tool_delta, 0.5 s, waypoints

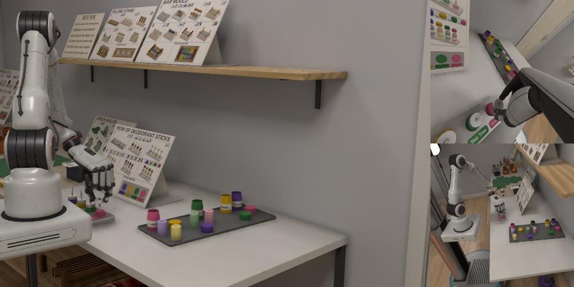R -405 536 1789, 2 100 -1, 96 -2 -26, 14, tips 21 42 177, 22 92 178, 9 62 103, -14 57 91, -30 55 83. Base. Camera 626, 0 19 98, 100 -1 0

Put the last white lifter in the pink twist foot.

R500500529500500500486t500502500i500498500m500501501r500500500l500500500 B500500500
